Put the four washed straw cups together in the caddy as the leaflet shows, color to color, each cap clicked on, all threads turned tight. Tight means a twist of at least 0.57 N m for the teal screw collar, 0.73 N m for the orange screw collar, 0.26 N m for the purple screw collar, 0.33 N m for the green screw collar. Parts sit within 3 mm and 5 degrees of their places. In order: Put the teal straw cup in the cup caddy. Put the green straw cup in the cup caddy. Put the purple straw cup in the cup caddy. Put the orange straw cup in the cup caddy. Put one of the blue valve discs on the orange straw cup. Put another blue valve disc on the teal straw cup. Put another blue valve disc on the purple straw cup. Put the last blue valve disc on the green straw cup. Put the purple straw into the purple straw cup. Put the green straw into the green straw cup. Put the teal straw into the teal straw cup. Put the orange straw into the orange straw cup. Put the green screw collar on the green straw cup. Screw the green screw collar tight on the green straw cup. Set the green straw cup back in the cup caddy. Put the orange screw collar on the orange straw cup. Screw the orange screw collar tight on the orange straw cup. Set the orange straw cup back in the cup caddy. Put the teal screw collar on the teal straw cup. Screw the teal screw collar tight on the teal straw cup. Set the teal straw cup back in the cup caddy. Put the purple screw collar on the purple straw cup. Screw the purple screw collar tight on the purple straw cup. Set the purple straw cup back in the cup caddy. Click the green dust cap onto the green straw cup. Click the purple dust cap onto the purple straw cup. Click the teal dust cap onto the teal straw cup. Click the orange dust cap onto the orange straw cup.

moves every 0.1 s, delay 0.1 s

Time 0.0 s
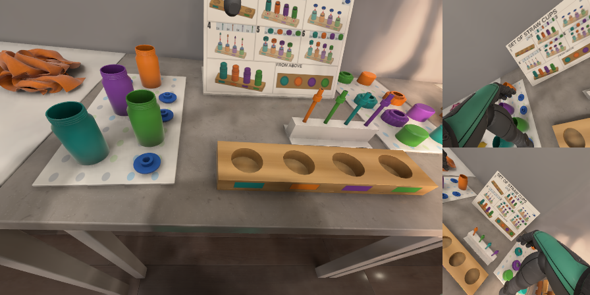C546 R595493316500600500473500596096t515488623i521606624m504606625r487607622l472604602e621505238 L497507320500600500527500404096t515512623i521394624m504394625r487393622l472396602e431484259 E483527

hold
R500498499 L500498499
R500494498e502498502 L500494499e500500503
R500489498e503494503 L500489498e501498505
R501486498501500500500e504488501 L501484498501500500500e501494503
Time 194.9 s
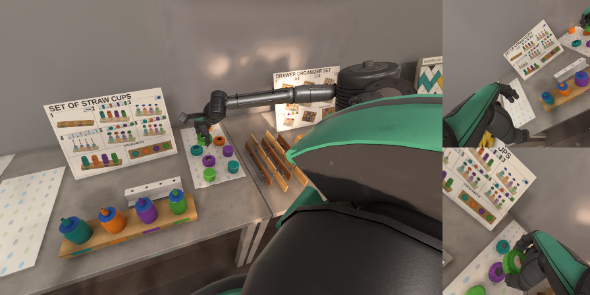C543 R482615389500600500454500589050t514512624i521576625m504578626r488572622l473587610e570541338 L388566277500600501537501407067t515495625i524412625m506412625r490460566l479461560e389535171 E456542

hold
Rt501523497r500498500
hold
R500499499
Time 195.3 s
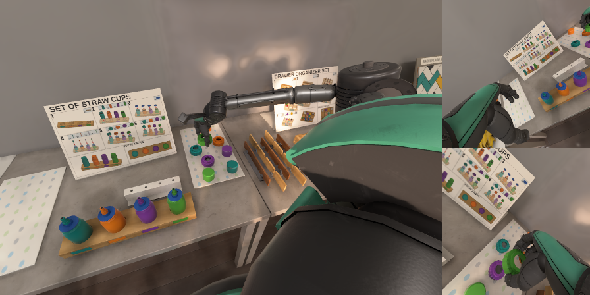C543 R482614389500600500454500589050t514512624i521576625m504578626r488572622l473587610e570541338 L388566277500600501537501407067t515495625i524412625m506412625r490460566l479461560e388535171 E456542

R499497493500498500500
R496496485500496500500
R492495475500492500500
R488493466500489500500t502523496
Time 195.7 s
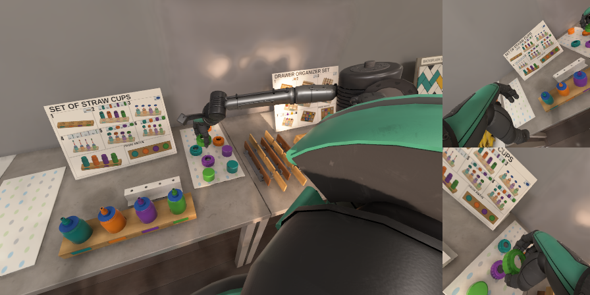C543 R480613387500600500452500588050t514512624i521576625m504578626r487571622l473587610e570541338 L387565277500600501537501407067t515495625i524412625m506412625r490460566l479461560e388535171 E456542

R484491457500487500500
R483491451500485500500
R482491449499484500500
R482492448499484500500
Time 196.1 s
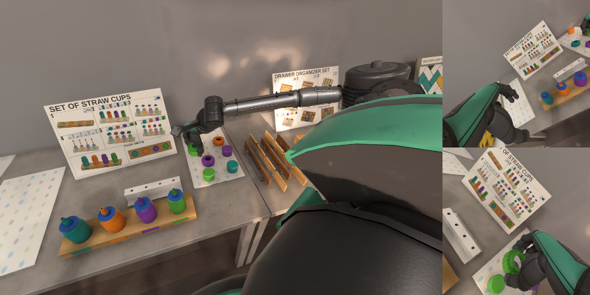C543 R474610369500600501436499577050t515512624i521576625m504578626r488571622l473588610e572540337 L388566277500600501537501407067t515495625i524412625m506412625r490460566l479461560e388535171 E456542

R482494448499484500500
R482496449499484500500
R483498453499485500500e487501506
R485502459500487500500e484501507
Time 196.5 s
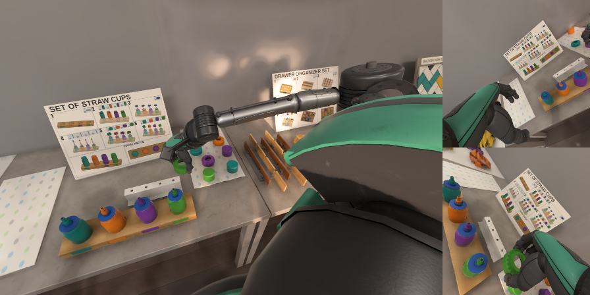C543 R465607343500600500417500556050t515512624i521576625m504578626r488571622l473588610e568541339 L387566277500600501537501407067t515495625i524412625m506412625r490460566l479461560e388535171 E456542

R490506471500491500500e488500506
R495509483499495500500e491504503
R497505493
hold
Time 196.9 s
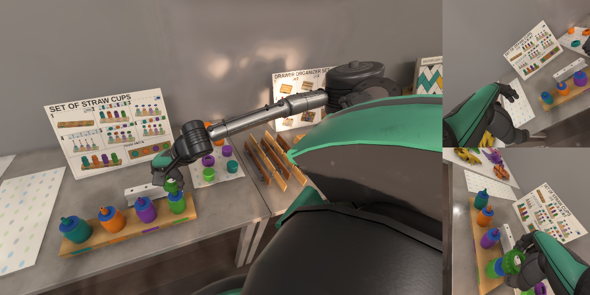C543 R462610332501600500411501546050t515512624i521576625m504578626r488571622l473588610e564542341 L388566277500600501537501407067t515495625i524412625m506412625r490460566l479461560e388535171 E456542

hold
hold
R500500500
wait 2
R501504501499499500500
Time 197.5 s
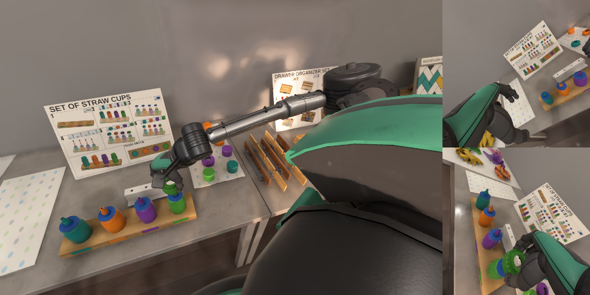C543 R461610332500600499412500547050t515512624i521576625m504578626r488571622l472588610e564542341 L387566277500600501537501407067t515495625i524412625m506412625r490460566l479461560e388535171 E456542

R500509501497499499500
R500515503494500498500
R499518504491500498500
R499518504490500498500
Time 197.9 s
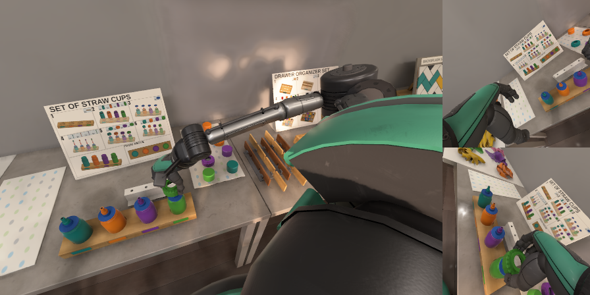C543 R461616333503600491411506545050t515512624i521576625m504578626r488571622l472588609e563543341 L387565277500600501537501407067t515495625i524412625m506412625r490460566l479461560e388535171 E456542

R499516503492500498500
R500512502496500498500
R501508500
R501504498
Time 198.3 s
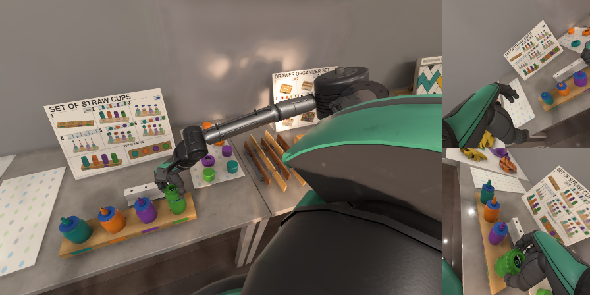C543 R461622334505598483411512545050t515512624i521576625m504578626r488571622l472588609e561545342 L388566277500600501537501407067t515495625i524412625m506412625r490460566l479461560e388535171 E456542

R501502497
R501500497
R501500497
R500501498502501501500
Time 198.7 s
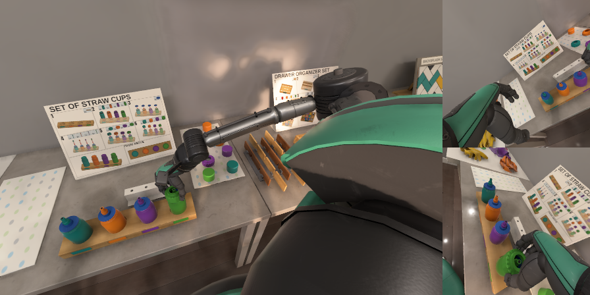C543 R462623332505598483411512545050t515512624i521576625m504578625r488571622l472588609e561545342 L387566277500600501537501407067t515495625i524412625m506412625r490460566l479461560e388535171 E456542

R500502498504500501500
R501501498506500502500
R501501498507500502500
R501502498508500502500
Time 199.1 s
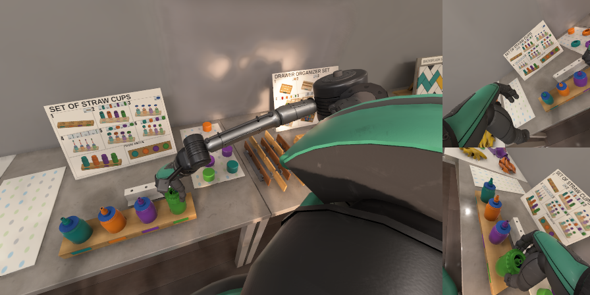C543 R462623332503599490411507546050t515512624i521576625m504578626r488571622l472588609e562546342 L388566277500600501537501407067t515495625i524412625m506412625r490460566l479461560e388535171 E456542

R500502498508500502500
R500503499506500502500
R500503500504500501500
hold
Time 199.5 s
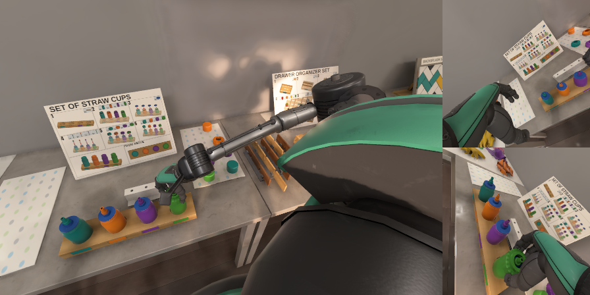C543 R461624332500600501411499546050t515512624i521576625m504578625r488571622l472588609e562547341 L388566277500600501537501407067t515495625i524412625m506412625r490460566l479461560e388535171 E456542

hold
hold
hold
hold
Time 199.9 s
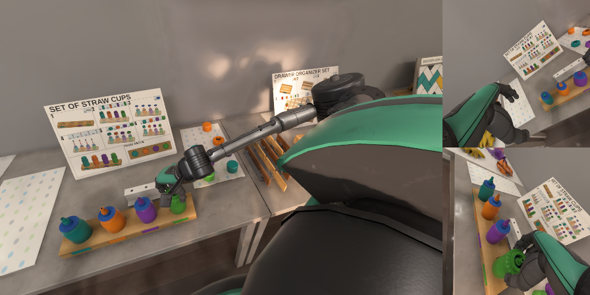C543 R461624332500600502411499546050t515512624i521576625m504578625r487571622l472588609e561548341 L387566277500600501537501407067t515495625i524412625m506412625r490460566l479461560e388535171 E456542

R500503500
R500504500499502500500
R500504500499512500500e492501503
R499504500500524499500e485507505
R499504501500534499500e475513505
R499504502499541499500
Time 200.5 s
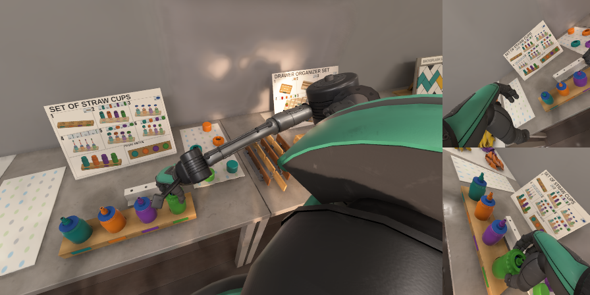C543 R461624333500600502421499561050t514512624i521576625m504578625r487571622l472588609e558549342 L387565277500600501537501407067t515495625i524412625m506412625r490460566l479461560e388535172 E456542

R499504502499544499500
R499504502500544499500
R500504501500539499500e464516499
R501503501500531499500
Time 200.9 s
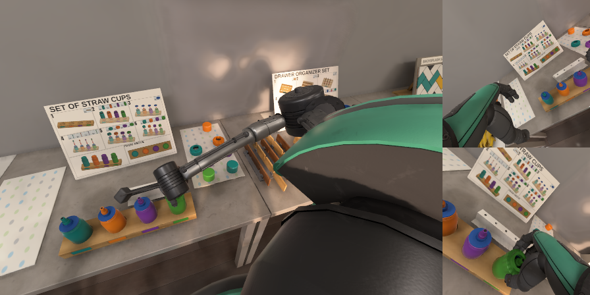C543 R460624334500600501472499596050t514511624i521576625m504578625r487571622l472588609e544557344 L387565277500600501537501407067t515495625i524412625m506412625r490460566l479461560e388535172 E456542

R501498501500518499500
R501492500
R501484500
R500479500
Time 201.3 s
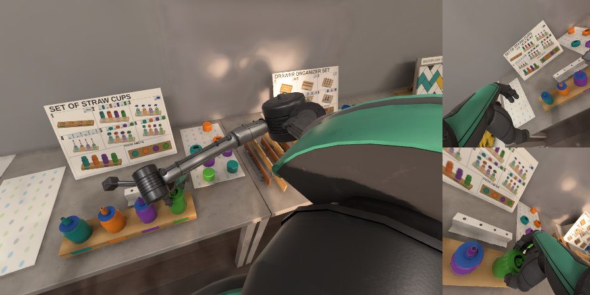C543 R461622334501600501501499600050t515511624i521576625m504578625r487571622l472588609e537558343 L388565277500600501537501407067t515495625i524412625m506412625r490460566l479461560e388535171 E456542

R500481500
R500486500
R500492500
hold
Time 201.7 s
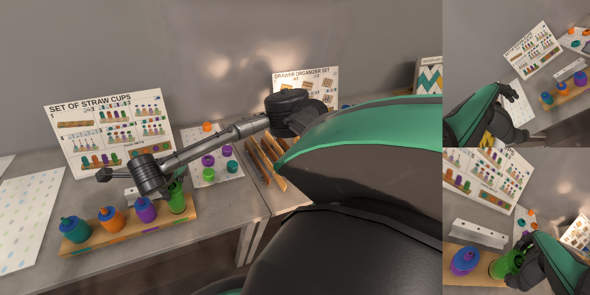C543 R461615334501600501501499600050t515511624i521576625m504578625r487571622l472588609e537557344 L388565277500600501537501407067t515495625i524412625m506412625r490460566l479461560e388535171 E456542

hold
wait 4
Li500499500m500499500
Lt500504500i499495501m500497500r500501505l500501501
R500499500t502523497i500488498r500498499 Lt500510500i498492501m499491501r499499524l502503513
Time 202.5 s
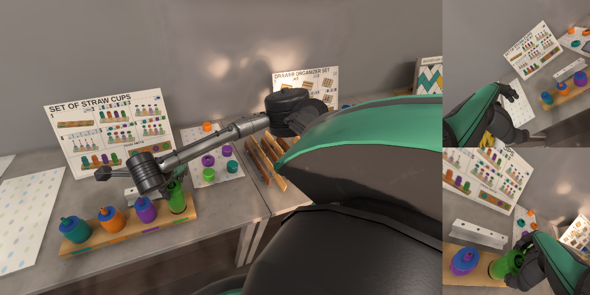C543 R461615334501600501501499600050t515511624i521576625m504578625r487571622l472588609e537556344 L388565277500600501537501407068t515495625i524411625m506412625r490460566l479461560e388535171 E456542

Lt500515499i497486499m498486500r497474550l499491538
Lt500513498i498491499m498485499r497440549l493459547
Li499493498r499441529l491438529
Li500496499m499495500r500458505l492448506
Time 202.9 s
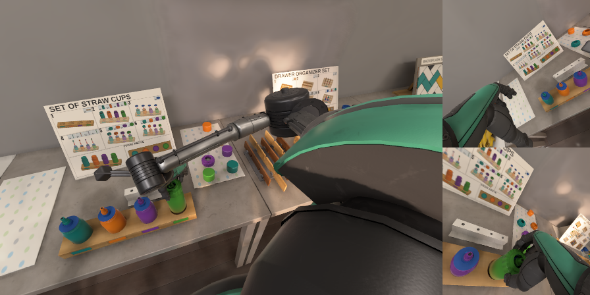C543 R461615334501600501501499600050t516511624i521576625m504578625r487570621l472588609e537556344 L388565277500600501537501407096t515510624i521397625m505396625r487422622l475439607e388535171 E456542

Lr500483498l499473495
Lr500492499l501489495
Ll502495497
hold
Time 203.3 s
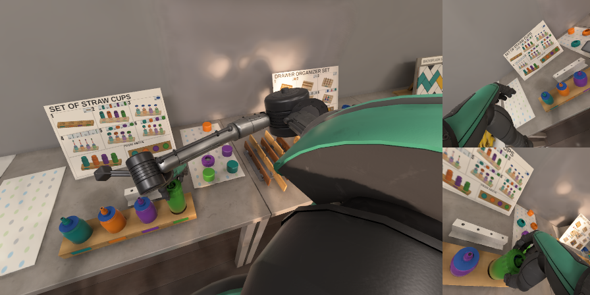C543 R461615334501600501501499600050t516511624i521576625m504578625r487570621l472588609e537556344 L388565277500600501537501407096t515512623i521394624m504393625r487394622l472399604e388535171 E456542

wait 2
R500494499500498500500t500523497 L502500502501500498500t500491502i500504502m500504500r500504500l499504502
R499487499500496500500 L504500504501501495500m500505500r500505500
R497484498500492500500 L506500507502501491500i500504501
R496484497500488500500e506488503 L507501509503501487500t500497500i500503500m500504500r500504500
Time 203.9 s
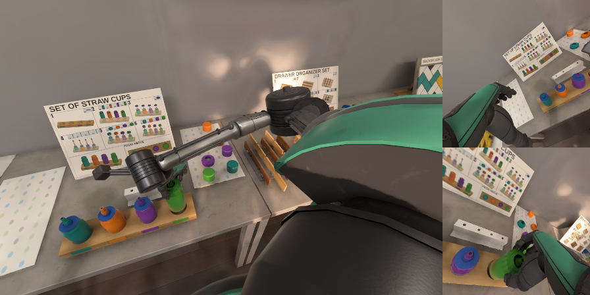C543 R461612334501600501498499600050t516511624i521576625m504578625r487570621l472588609e538555344 L388565278504600502537500407093t515506624i521398625m504397625r488397622l473403606e388536172 E456542

R495483496500484500500 L509501511504502485500m500504500r500504500
R495483496499482500500 L511501513505503483500m500505500r500504500
R495483495499481500500 L512502514505502482500r500503500
R494483495500481501500 L512502514505502482500i500496498
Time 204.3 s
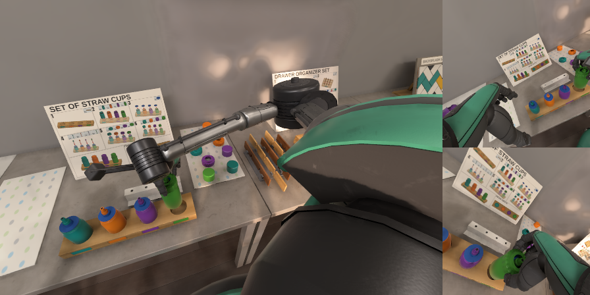C543 R458605332501600500472500596050t516511624i521576625m504578625r487570621l472588609e542550345 L394566284529595508533497406083t515502624i521405627m504402625r488402622l472405607e387538175 E456542

R495484496500481500500 L512502514505502482500i500495498
R495485496500481500500 L511502514505502482500t500496501i500493498
R494485495500481501500t499523497r500499500 L511502514505502482500t500501500
R494485495500482501500 L512503514505502482500t500501500i500497498
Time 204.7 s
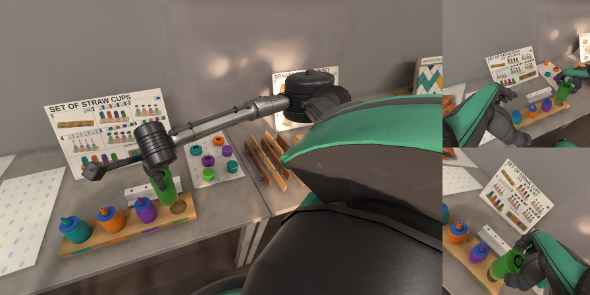C543 R456598330501600501445500584050t516511624i521576625m504578625r487570621l472588609e548546345 L400567291554583513529496404082t515501625i521403627m504403625r488403622l472405607e386542178 E456542

R495485496500482500500 L512503514505502482500
R495485496500481500500e509489499 L512503514505502482500
R495485495499481500500 L512503514505502482500i500497498
R495485495499482500500 L513504514504503482500i500496498
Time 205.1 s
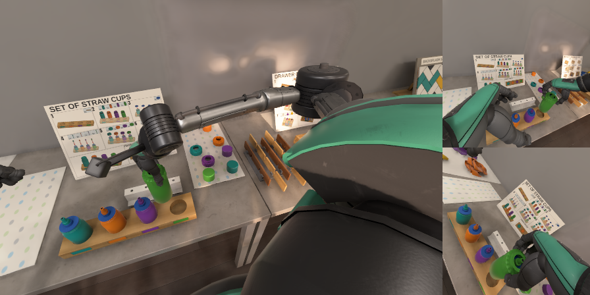C543 R454592328501600501426499568050t515511625i521576625m504578625r487571622l472588609e551543345 L405567296572567516525496403083t515502625i521405627m504403625r488403622l472405607e386546182 E456542

R494486495500482501500 L513504515504503482500t500499500i500492498l500498499e501515514
R495486496500481501500 L513504515505502482500t500494501i500494499m500501500e502516513
R495485496500481500500 L513504514505502482500t500493501i500496499m500502500
R495486496500481500500 L513504514505502482500t500494501
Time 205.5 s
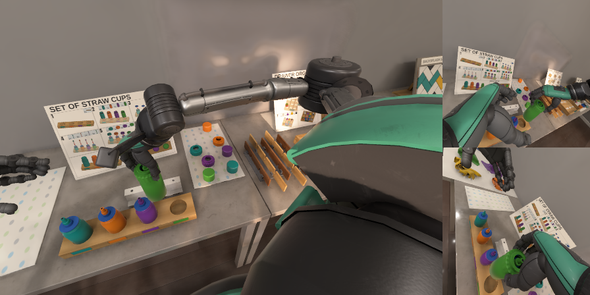C543 R451585326500600501409499541050t515511625i521576625m504578625r487571622l472588609e554540344 L412568304590541516519496402082t515499625i521400626m504404625r488403622l473405607e387556190 E456542

R494486495500481500500 L513503514505502482500i500501500m500502500
R494486496500482500500 L513503514504502483500t500506499m500499500
R495487495499482500500 L512504513504502484500t500507499i500502500e512529516
R495487495499481500500 L511503512504501486500i500503499e514530515
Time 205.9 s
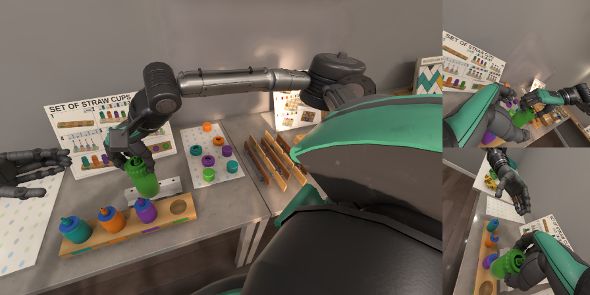C543 R449579324500600501401500514050t515511625i521576625m504578625r487571622l472588609e554538345 L418569310598515515515498401080t515498625i521401626m504405625r488403622l473405607e390567197 E456542

R495486495500481501500 L509503508503501490500i501500499e512523511
R494486496500481501500 L506501505502501493500i500501500e509514507
R494486495500481500500 Le505507504
R494486495500481500500 Li500501500
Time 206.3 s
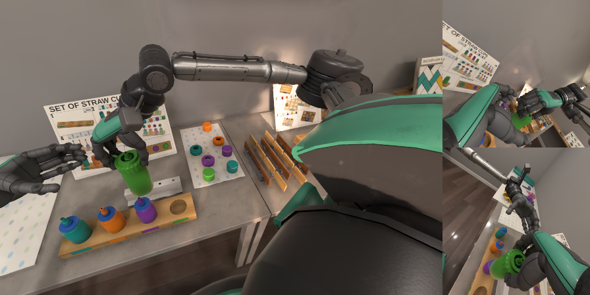C543 R446574322499600501401499485050t515511625i521576625m504578625r487571622l472588609e551537345 L422569313599500513513500401083t515502625i521403626m504404625r488403622l473405607e394574200 E456542

R494487495500481500500t501524497 L500500500
R495487496500482500500
R495487495500482500500
R495487495500481500500
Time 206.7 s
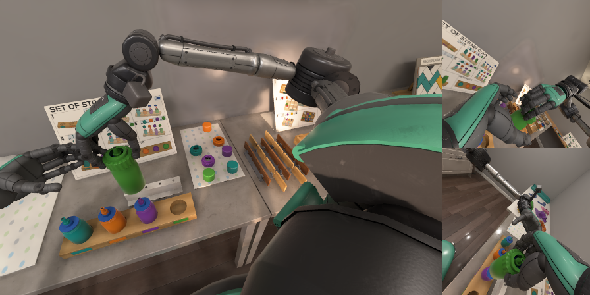C543 R444568320499600501409500458050t515512625i521576625m504578625r487571622l472588609e545537346 L422569313599500513513500401083t515502625i521403625m504404625r488403622l473405607e395574200 E456542

R495487495500481500500
R494487496500481500500
R494487495500481500500e481497501
R494487495500482500500e480495500
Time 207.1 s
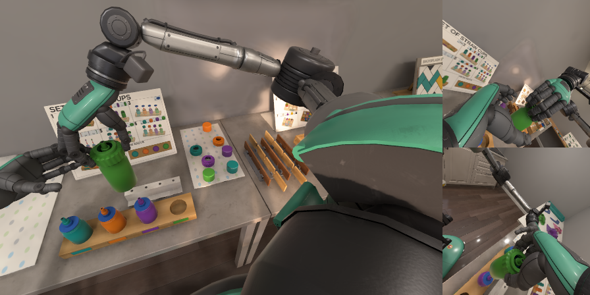C543 R441562317499600500426500433050t515512625i521576625m504578625r487571622l472588609e536536347 L422569313599500513513500401083t515502625i521403625m504404625r488403622l473405607e394574200 E456542

R495487495500482500500e478496499
R495486495500482500500
R495489496500483500500
R496490496500485500500
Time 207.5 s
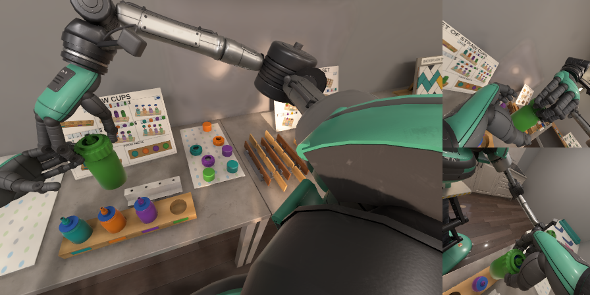C543 R439557315499600500447500415050t515512625i521576625m504578625r487571622l472588609e526535346 L422569313599500513513500401083t515502625i521403625m504404625r488403622l473405607e394574200 E456542

R497492497500489500500
R498495498500493500500
R499497499
hold
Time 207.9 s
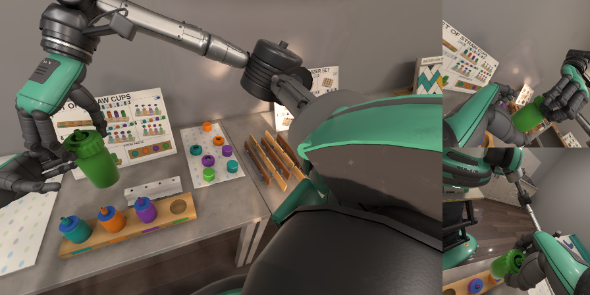C543 R438554314499600500460499409050t515512625i521576625m504578625r487571622l472588609e522534345 L422569313599500513513500401083t515502625i521403625m504404625r488403622l473405607e395574200 E456542

hold
hold
Rt502523496
hold
hold
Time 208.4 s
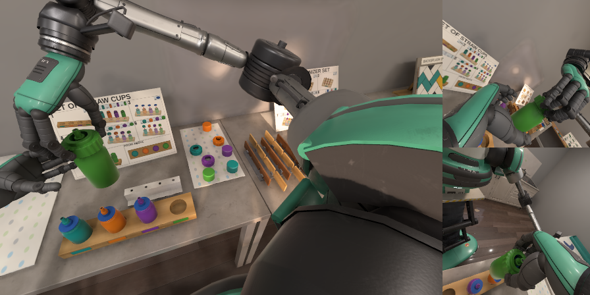C543 R437554314499600500460499408050t515512625i521576625m504578625r487571622l472588609e522534345 L422569313599500513513500401083t515502625i521403625m504404625r488403622l473405607e394574200 E456542

hold
hold
R501499500
L501499499
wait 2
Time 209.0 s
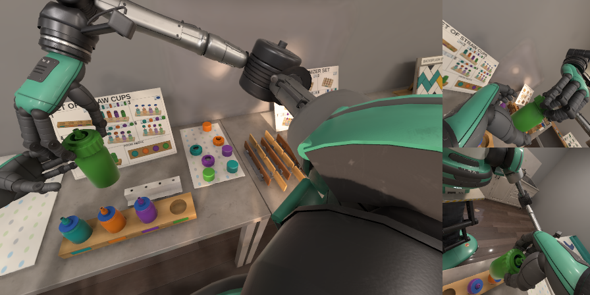C543 R438554314499600500460499408050t516512625i521576626m504578625r487571622l472588609e522534345 L422569313599500513513500401083t515502625i521403625m504404625r488403622l473405607e394574200 E456542

L500500500
hold
L503499501499500502500
Rt500523497 L506499502498500504500
L511499504498500507500
R501500499 L517499505498500508500
